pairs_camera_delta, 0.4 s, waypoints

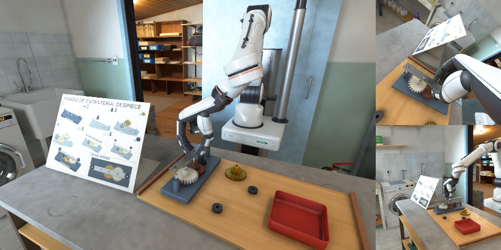R 22 81 643, 2 92 38, -86 -18 48, 18, tips 22 45 176, 34 85 177, 8 85 178, -14 60 80, -31 59 72. Base. Camera 1306, -2 -92 -38

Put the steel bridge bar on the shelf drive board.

position x=+29 y=+7 z=-26 rotation rx=+0.1 ry=+6.4 rz=+2.7 grip=-15 thumb thumb_x=+3 thumb_y=+25 thumb_z=-9 index index_x=-2 index_y=-13 index_z=-5 middle middle_x=-1 middle_y=-14 middle_z=-6 ring ring_x=+0 ring_y=+0 ring_z=+0 little little_x=+1 little_y=+0 little_z=+0 | base forward=+0 left=+0 turn_left=+0.0
